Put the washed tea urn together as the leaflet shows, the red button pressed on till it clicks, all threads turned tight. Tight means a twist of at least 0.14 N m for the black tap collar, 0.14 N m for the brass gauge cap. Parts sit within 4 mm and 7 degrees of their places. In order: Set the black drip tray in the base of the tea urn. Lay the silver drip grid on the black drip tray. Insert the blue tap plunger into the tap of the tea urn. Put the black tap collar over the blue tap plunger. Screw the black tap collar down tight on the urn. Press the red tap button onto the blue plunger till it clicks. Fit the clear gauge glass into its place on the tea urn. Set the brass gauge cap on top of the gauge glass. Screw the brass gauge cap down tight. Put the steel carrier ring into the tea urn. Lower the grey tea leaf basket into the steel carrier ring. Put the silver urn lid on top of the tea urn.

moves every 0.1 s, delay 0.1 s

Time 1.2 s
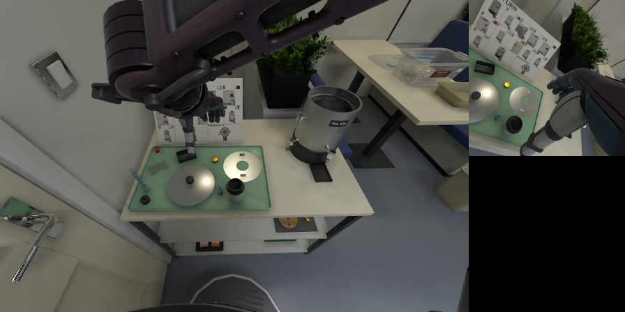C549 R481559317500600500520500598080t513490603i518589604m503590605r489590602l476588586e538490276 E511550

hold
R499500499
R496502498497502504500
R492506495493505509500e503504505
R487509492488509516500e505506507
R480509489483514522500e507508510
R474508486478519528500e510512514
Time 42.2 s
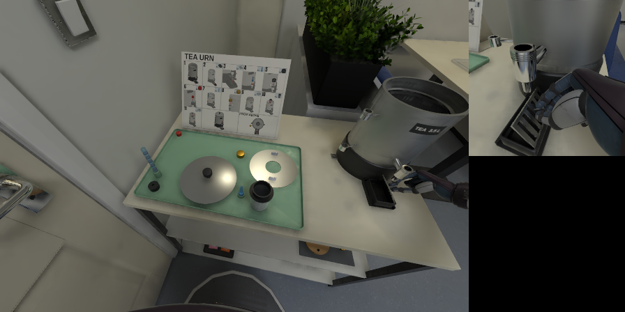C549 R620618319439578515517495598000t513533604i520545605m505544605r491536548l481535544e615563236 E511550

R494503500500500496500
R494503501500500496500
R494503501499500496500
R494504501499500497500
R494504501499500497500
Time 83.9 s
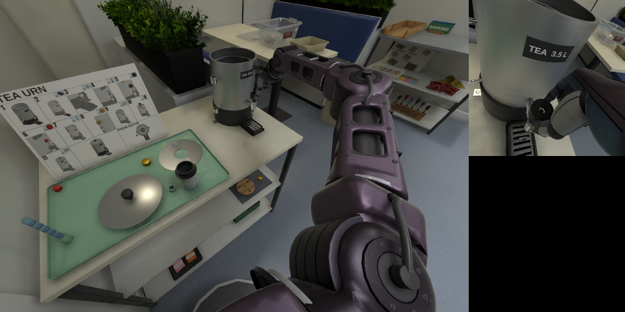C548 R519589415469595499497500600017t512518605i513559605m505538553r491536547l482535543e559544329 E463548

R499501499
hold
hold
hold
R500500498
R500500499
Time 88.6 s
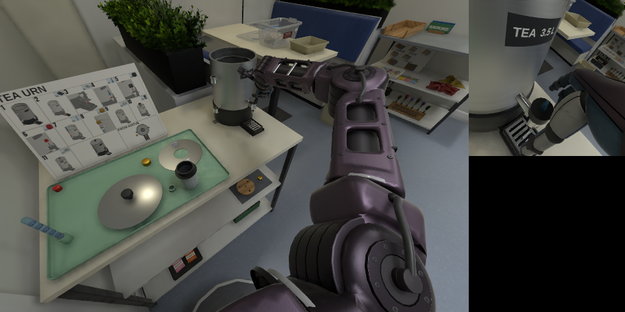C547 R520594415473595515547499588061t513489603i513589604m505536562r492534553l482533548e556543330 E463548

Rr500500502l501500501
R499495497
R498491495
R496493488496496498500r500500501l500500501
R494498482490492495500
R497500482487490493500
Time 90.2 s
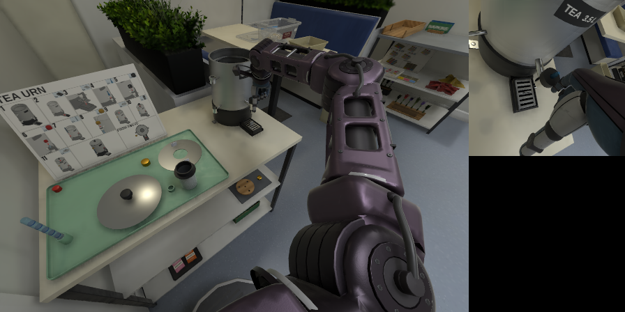C547 R517592400498597476514524596057t513489603i509582605m505536562r492534555l482533550e551540331 E463548

R488501511501489501500i505502501
R497501514500490501500i505507499
R504501515500491500500i504512497
R509500513500494500500i502514496
R512500509501497500500i500512496
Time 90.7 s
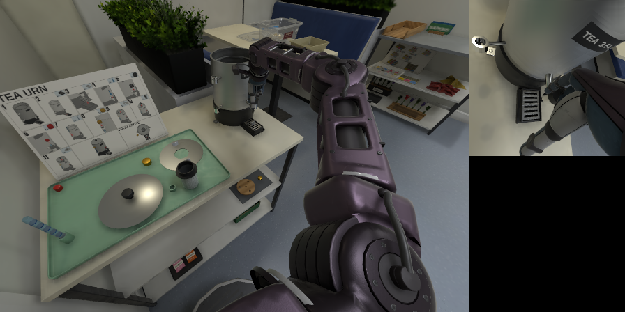C547 R516592405501597475497525597058t513489603i519585605m505536562r492534555l482533550e547541333 E463548

R515500504i498507497
R518501500i497502499m500501501
R515502496i496497501m500502502
R511500489i495492503e517495494
R505499485i496489504e516494494
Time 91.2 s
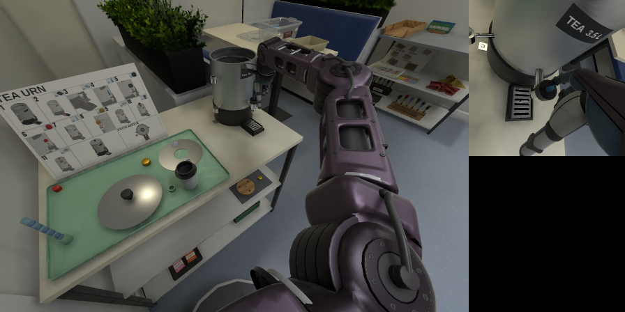C548 R522592406501597476496524597065t513489603i517597601m505537563r492534555l482533550e550542331 E463548

R499499483i496485505e514497495
R492500484i499483506m500500499
R486499488i502483505
R483500494i503488503
R483501501i502493502
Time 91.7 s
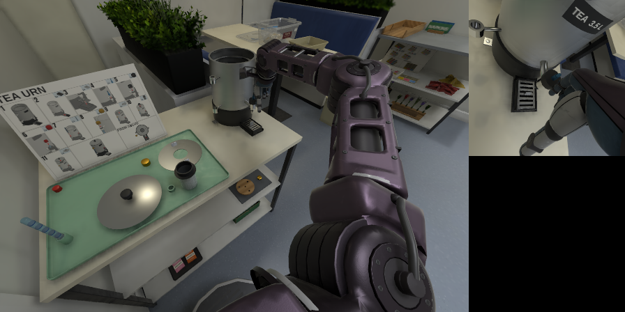C547 R519592400501597476497524597055t513489603i511577606m505537562r492534555l482533550e555540330 E463548

R489501507i502502500
R493500510i502509499
R497499511i502513497
R502500513i501517496
R508500512i499520494
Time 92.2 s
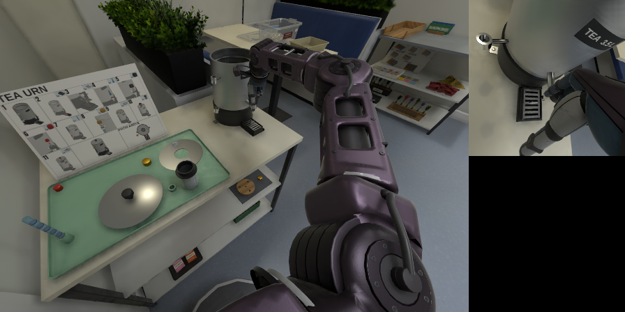C547 R516592405501597476496524597056t513489603i516579607m505537562r492534555l482533550e548541333 E463548

R514500509i499518493
R518500503i497514494m500500501
R520501499i497506496
R515502493i496501499
R507499488i496497501
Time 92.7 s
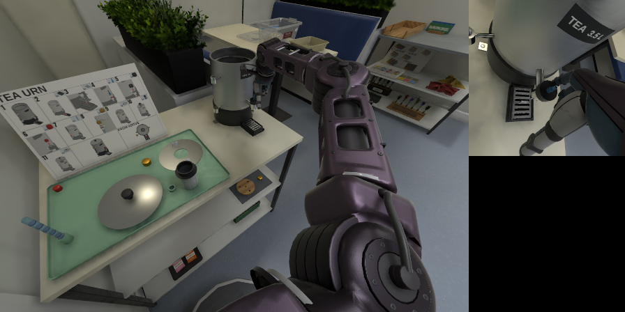C548 R522593406501597476496524597065t513489603i514598600m505536562r492534555l482533550e550542331 E463548

R501497485i499494503
R496498485i500491504
R491499487i502487506
R486499490i504485507
R481499495i504486506
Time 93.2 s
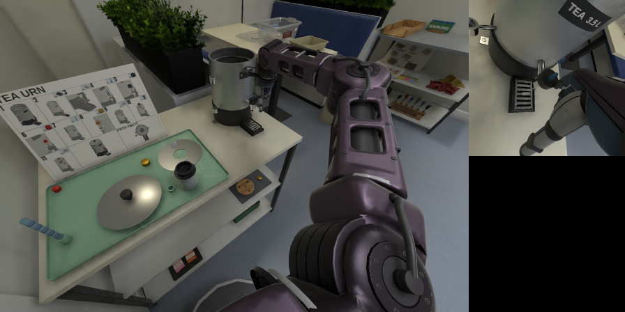C547 R521593401501597476499524597061t513489603i508590602m505536562r492534555l482533550e555541330 E463548

R478500501i504491503
R482501508i504500501
R491501512i504506499
R499500514i504509498
R504500513i503514496
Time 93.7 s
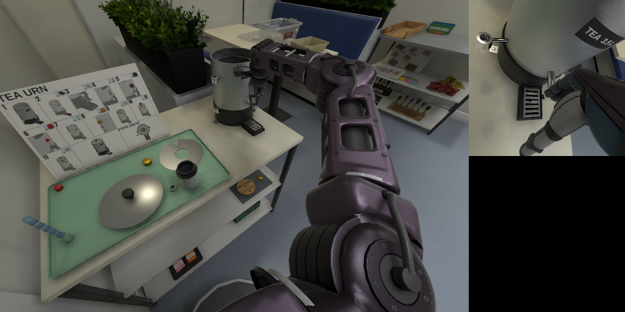C547 R516593404501597476497524597054t513489603i516575607m505536562r492534555l482533550e549541332 E463548

R510501511i501515496
R514501507i500511497
R518500502i498504499e506498498
R519501498i496499500
R514501492i494493502m500502502
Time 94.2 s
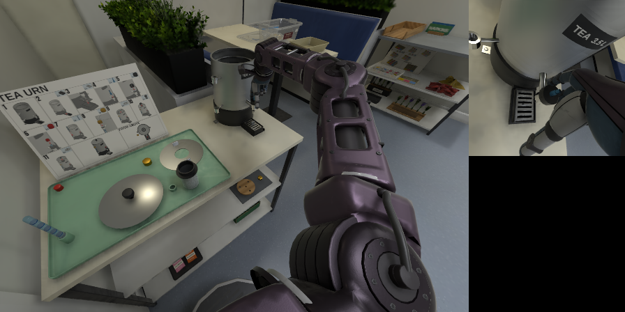C548 R521593406501597476496524597063t513489603i520595601m505536562r492534555l482533550e549541332 E463548

R508499486i494489504
R503499487i496485505
Ri497483505
Ri500485504
Ri502490502m500499500
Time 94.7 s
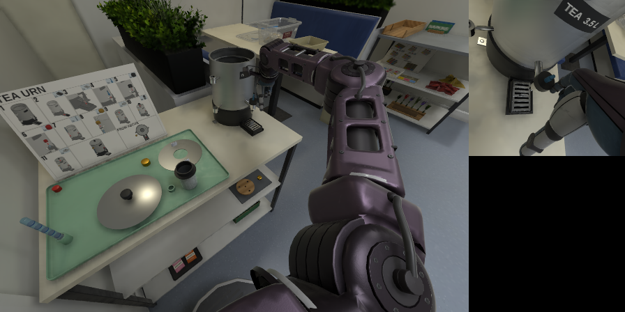C547 R523593403501597476497524597057t513489603i509582605m505537563r492534555l482533550e554541330 E463548

Ri502494502
Ri502496501
hold
Ri503499500
Ri503501500
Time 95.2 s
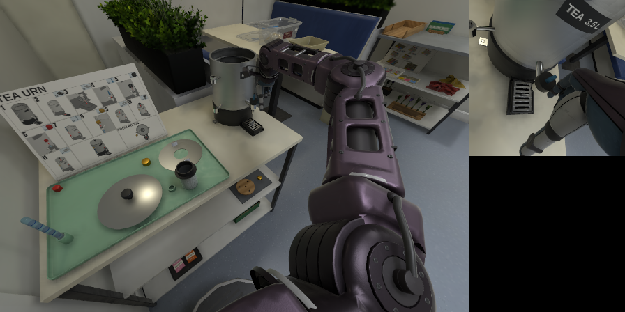C547 R523593403501597476497524597054t513489603i510576606m505536563r492534555l482533550e554541330 E463548

Ri503502500
Ri504503500
hold
Ri504503500
R497499498i504503500
R495499496
R494499495500500500500i505503500
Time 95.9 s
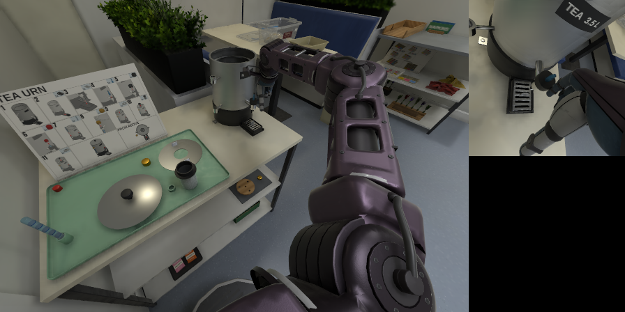C547 R523593402501597476498524597054t513489603i512577606m505536563r492534555l482533550e554541330 E463548

R494499494
R493500495i504504500
R493500496
R493500496i502504499
R492500497i501505499
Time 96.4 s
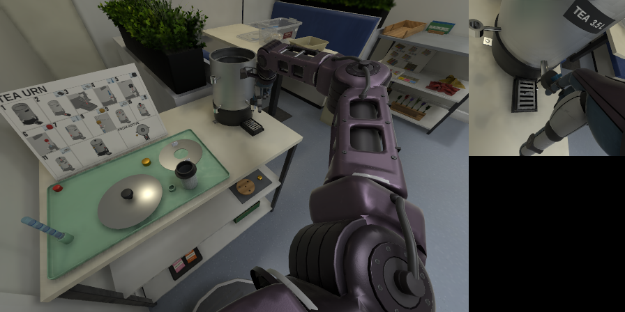C547 R521593400501597476498524597055t513489603i515577607m505536563r492534555l482533550e556541330 E463548

R492500499
R492499500i501506499
R493499501i500505499
R493499502
R494500503
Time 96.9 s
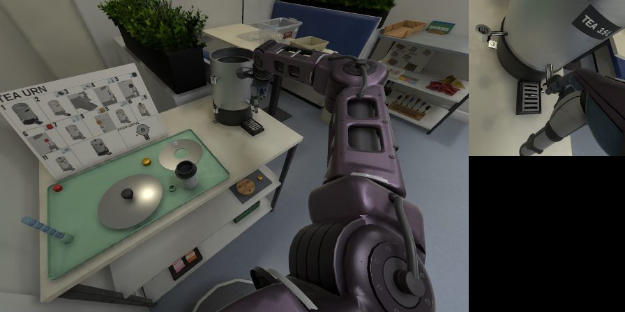C547 R518593400501597476498524597055t513489603i515579606m505536563r492534555l482533550e554540331 E463548

R494500505i499506498
R495500505
R497500506
R498499506i498508498
R499499507i498508498
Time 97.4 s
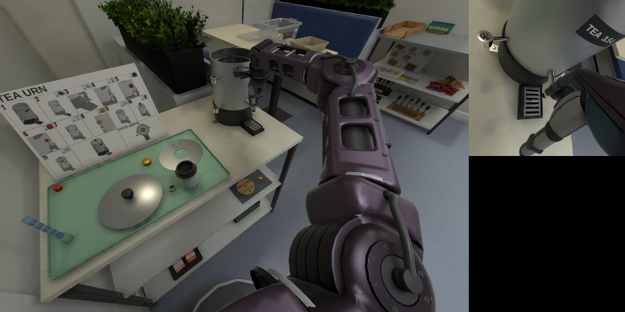C547 R516593403501597476497524597054t513489603i515576606m505536563r492534555l482533550e550541332 E463548

R501500507i497509498
R503500508
R505500508
R507501507i496512498
R499500499500500500500i496515497
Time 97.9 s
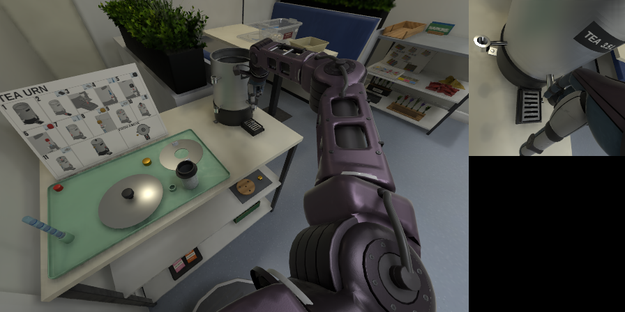C547 R516593405501597475497525597051t513489603i515571607m505536563r492534555l482533550e548541333 E463548

hold
Ri495517496
R502500501i496511496
hold
hold
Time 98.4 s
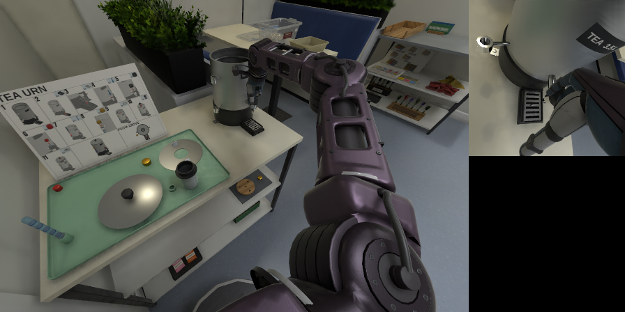C547 R515593404500597475496525597055t513489603i513579605m505536563r492534555l482533550e548541333 E463548

hold
Ri496509498
Ri496507498
hold
Ri497505498
hold
hold
Ri497504499
hold
Ri497503499
hold
Ri497502499
hold
Ri497502500
Ri497501500
hold
hold
Ri496502499
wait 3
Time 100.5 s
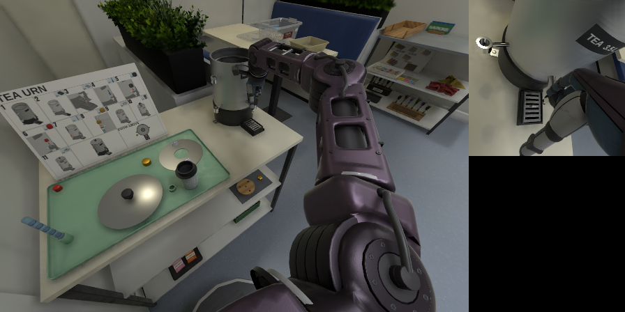C547 R515593405500597475496525597055t513489603i513579606m505536563r492534555l482533550e548541333 E463548

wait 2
Ri497503499
hold
R501496499501500500500t500516501i499489500
R498488497502496502500i500490499
R497480496504491504500t500513500i500491499
R498476497507487507500
R502481503509485508500t500506500i500499500
R509490513509484509500i500496500m500500499
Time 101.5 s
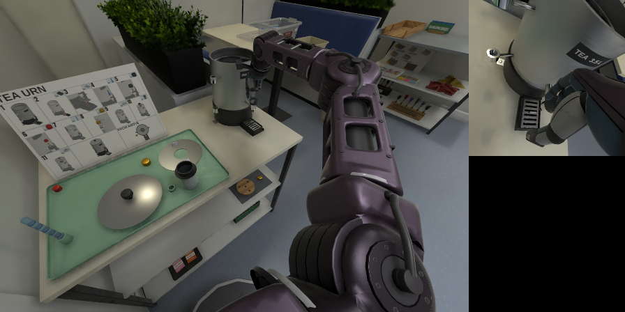C547 R514585405496599484478515596033t513507604i513569605m505536563r492534555l482533550e553540331 E463548

R513499521508484510500t500508500i500491500m500500498r500500498l500500498
R514503524507484510500t500501500i500501500m500501500r500501500l501500500
R511510519506487508500m500500501r500500501
R506519510504492505500i500505500r500500501l500500501
R503524503
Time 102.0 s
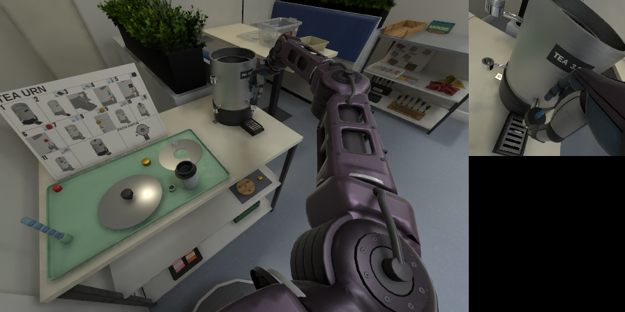C548 R519587414485598491456501590028t513511604i513567605m505536563r492534556l483533550e550545332 E463548

R501521500
R500514499
R499506498
hold
hold
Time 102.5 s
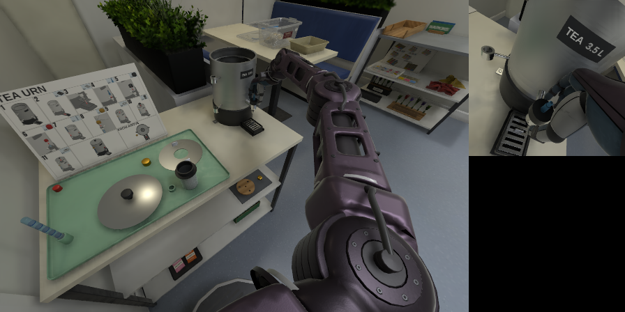C548 R519595415484598492455500589029t513510604i513568605m505536563r492534556l482533550e549550333 E463548

hold
Rt500506500i500495500
hold
Ri500495500
Rt500504500i500495500
Rt500504500i500495500
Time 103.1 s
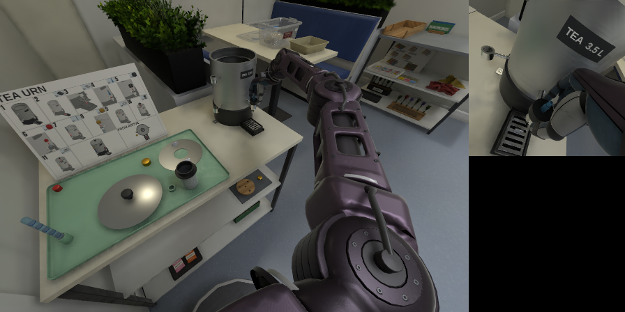C548 R519595415484598492455500589020t513516604i513562605m505536563r492534556l482533550e549550333 E463548

Ri499500500
Rt500504500i500501500
Rt501512497i502486497m500500499r500500499l500500499
Rt502525492i504473491m500500497r500500497l500500498
Rt503534485i505464484l501500498
R499499498500503500500m500500497r500500498l501500498
R499499498500509500500t503534485m500500497r500500498l501500498
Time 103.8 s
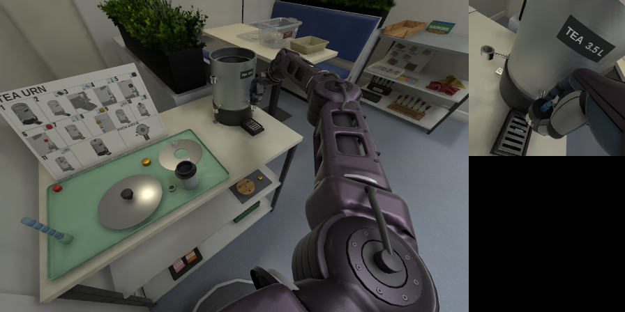C548 R519595415484598492456500590015t514520604i513560605m506536560r492534553l482533548e550550332 E463548

R499499498500515500500i505465484r500500498
R499499498501517500500m500500497r500500498l500500498e513491495
R500499498501517500500
R501499498500517500500i505466484m500500497r500500498l500500498
R501499499500518500500t508534485r500500498
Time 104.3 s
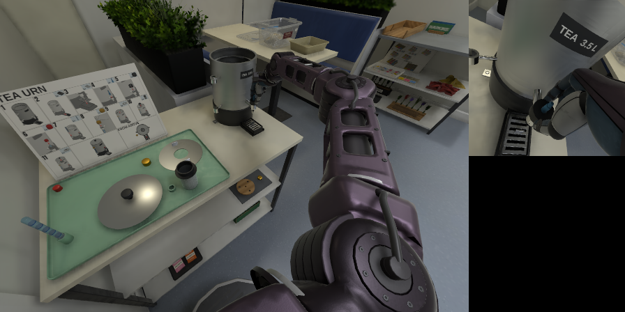C547 R519595415483598497479500598014t509521604i513559605m506536556r492534550l482533545e555547331 E463548

R501499499500518500500
R500499499500518500500t510534485m500501499r500501498l500501499
R500499498500518500500
R500499498500518500500t512534484m500501499l500501499
R501499498500517500500
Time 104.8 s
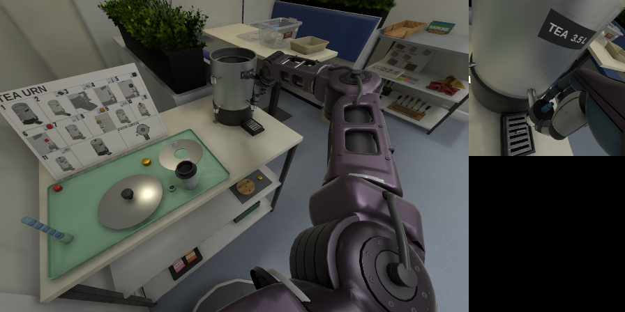C548 R519595415483598501509500600014t508521604i515559605m506537554r492534548l482534544e555544330 E463548

R501499499500515500500
R500499499500512500500t513534485r499501499l500501499
R500499499500500500500
Rt515535484r500501500
hold
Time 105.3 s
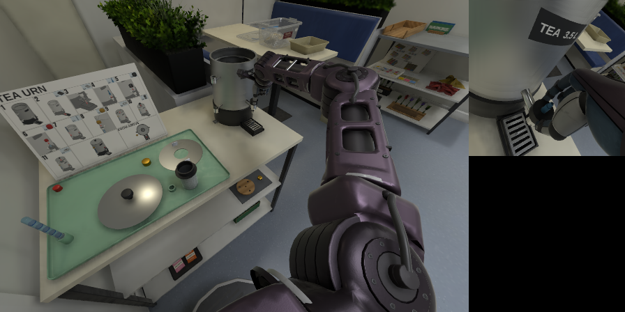C547 R519595415483598503522501597015t508521604i515559605m506538553r491535547l482535542e554544331 E463548

hold
hold
Rt513534485
Rt507517495i500483495
Rt500499500i500501500
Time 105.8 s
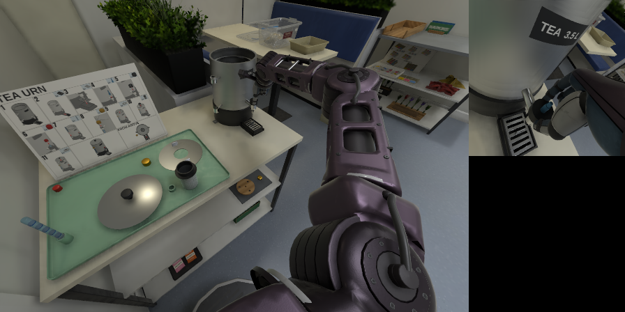C547 R519595415483598503521501598015t510520604i515559605m506538553r492536547l482535542e554544331 E463548

Rt500498500i500502500
Rt500496500i501504500
Rt502490500i500509500m500499503r500500501l500499502
Ri499509500m500499506r500497503
Rt502495500i498503500m500499506r500499505l501498505
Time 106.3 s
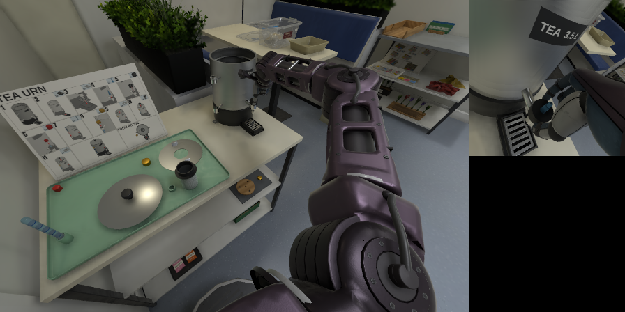C548 R519595415483598503522500598026t511512604i515567606m506537555r492535548l482535543e554544331 E463548

Rt501500500i498499500m500500505r500499503l500499503
Rm500500503r500500502
Rm500500502r500500502l500500501
hold
Rm500500501r500500503l501500503
Rr500500502l500500501
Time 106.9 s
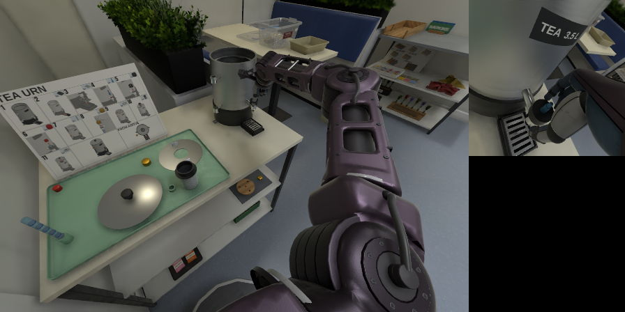C548 R519595415483598503522500598028t512511604i513567606m506536562r492534554l482533549e554544331 E463548

R500497498l500500501
R500488498l500500501
R499476498
R498464496500499500500
R495459490500497499500
R487468475500490497500
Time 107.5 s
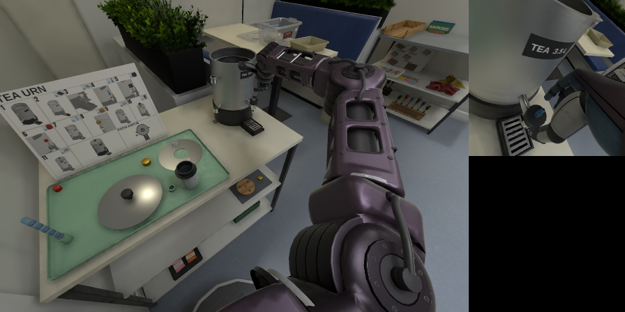C548 R519585414483598503521501598028t512511604i513567606m506536562r492534555l482533550e555540330 E463548

R478481462500484495500e519491490
R470493458500481494500
R464501462500480494500
R457510470500480494500
R452517477500480494500
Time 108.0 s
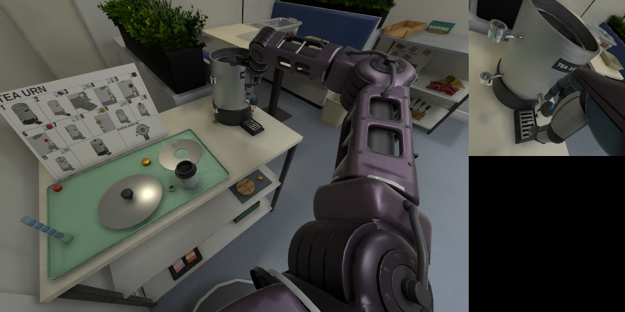C547 R506579398491600500494499600028t512511604i513567606m506536562r492534555l482533550e560538327 E463548

R449523484500481494500
R449526490500482495500e468500512
R450529496501483496500e463503513
R453529501502486497500e461506512
R459527503502488497500
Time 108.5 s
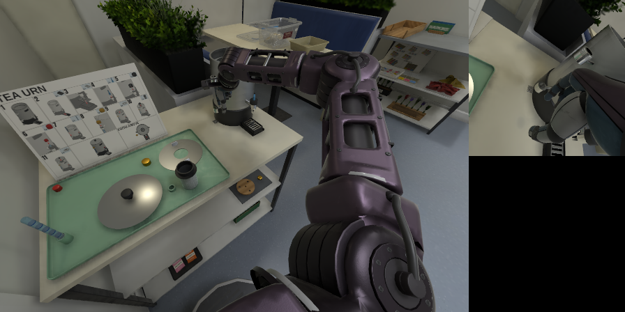C547 R484590392500600499466500594028t512511604i513567606m506536562r492534555l482533550e548538332 E463548

R466524504501490498500
R473519503501493498500
R479514503501495499500
R487507501
R496502499501499500500
